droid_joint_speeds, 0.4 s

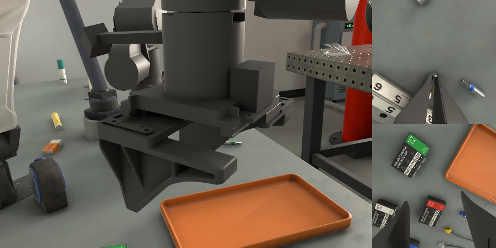R joints 0 29 68 87 89 0, 399 -297 986, -6 2 -100, 0 100 2, 75. L joints 72 26 98 56 90 -6, 167 -7 872, 0 1 -100, 98 22 0, 8. Camera 577 -509 1132, -54 78 -33, 83 55 -5

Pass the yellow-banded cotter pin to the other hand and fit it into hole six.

[0.19, -0.69, 0.81, -0.74, -0.43, -0.23, 0.00, -0.14, -0.21, -0.13, 0.26, -0.28, -0.30, 1.00]
